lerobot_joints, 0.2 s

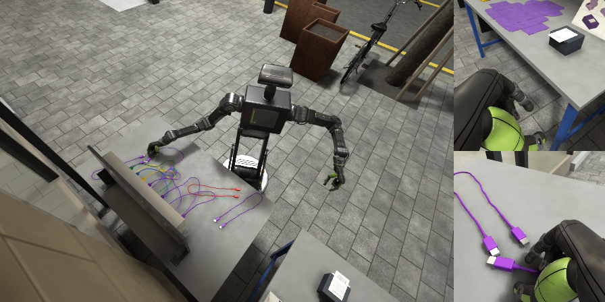R joints -9 27 49 89 4 -56 79, 305 -720 16, 58 -17 -80, -28 -96 0, 16, tips 15 25 124, 15 68 125, 6 44 74, -10 40 66, -22 39 59. L joints -43 59 48 122 60 -53 64, 397 459 180, 40 -44 -80, -74 -67 0, 18, tips 15 -24 124, 15 -70 125, 7 -43 74, -10 -41 66, -21 -39 59. Torso joints 457. Base. Camera 1047 -156 1310, -57 -3 -82, -16 98 8
{"right_j1.pos": -9.3, "right_j2.pos": 26.7, "right_j3.pos": 49.0, "right_j4.pos": 88.5, "right_j5.pos": 3.8, "right_j6.pos": -55.7, "right_j7.pos": 79.1, "right_grip.pos": 16, "right_thumb_x.pos": 15.2, "right_thumb_y.pos": 25.4, "right_thumb_z.pos": 124.3, "right_index_x.pos": 15.3, "right_index_y.pos": 68.1, "right_index_z.pos": 125.2, "right_middle_x.pos": 6.4, "right_middle_y.pos": 43.6, "right_middle_z.pos": 74.2, "right_ring_x.pos": -9.6, "right_ring_y.pos": 40.1, "right_ring_z.pos": 65.8, "right_little_x.pos": -21.6, "right_little_y.pos": 39.3, "right_little_z.pos": 59.5, "left_j1.pos": -43.2, "left_j2.pos": 58.6, "left_j3.pos": 48.2, "left_j4.pos": 121.5, "left_j5.pos": 60.4, "left_j6.pos": -52.7, "left_j7.pos": 64.1, "left_grip.pos": 19, "left_thumb_x.pos": 15.2, "left_thumb_y.pos": -23.9, "left_thumb_z.pos": 124.3, "left_index_x.pos": 15.2, "left_index_y.pos": -70.0, "left_index_z.pos": 125.4, "left_middle_x.pos": 6.5, "left_middle_y.pos": -43.5, "left_middle_z.pos": 73.9, "left_ring_x.pos": -9.7, "left_ring_y.pos": -40.7, "left_ring_z.pos": 66.2, "left_little_x.pos": -21.0, "left_little_y.pos": -39.1, "left_little_z.pos": 59.4, "t1.pos": 456.8, "forward.pos": 0.0, "left.pos": 0.0, "turn_left.pos": 0.0}

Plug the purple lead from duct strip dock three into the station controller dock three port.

{"right_j1.pos": -9.3, "right_j2.pos": 27.0, "right_j3.pos": 49.2, "right_j4.pos": 89.5, "right_j5.pos": 4.1, "right_j6.pos": -57.0, "right_j7.pos": 78.9, "right_grip.pos": 17, "right_thumb_x.pos": 15.3, "right_thumb_y.pos": 25.5, "right_thumb_z.pos": 123.8, "right_index_x.pos": 15.2, "right_index_y.pos": 69.1, "right_index_z.pos": 125.2, "right_middle_x.pos": 6.2, "right_middle_y.pos": 43.5, "right_middle_z.pos": 73.8, "right_ring_x.pos": -9.7, "right_ring_y.pos": 40.1, "right_ring_z.pos": 65.1, "right_little_x.pos": -21.3, "right_little_y.pos": 39.3, "right_little_z.pos": 59.0, "left_j1.pos": -43.2, "left_j2.pos": 58.6, "left_j3.pos": 48.2, "left_j4.pos": 121.5, "left_j5.pos": 60.4, "left_j6.pos": -52.7, "left_j7.pos": 64.1, "left_grip.pos": 18, "left_thumb_x.pos": 15.4, "left_thumb_y.pos": -23.9, "left_thumb_z.pos": 124.2, "left_index_x.pos": 15.1, "left_index_y.pos": -70.1, "left_index_z.pos": 125.3, "left_middle_x.pos": 6.5, "left_middle_y.pos": -43.5, "left_middle_z.pos": 74.0, "left_ring_x.pos": -9.7, "left_ring_y.pos": -40.7, "left_ring_z.pos": 66.3, "left_little_x.pos": -21.6, "left_little_y.pos": -39.1, "left_little_z.pos": 59.5, "t1.pos": 456.8, "forward.pos": 0.0, "left.pos": 0.0, "turn_left.pos": 0.0}
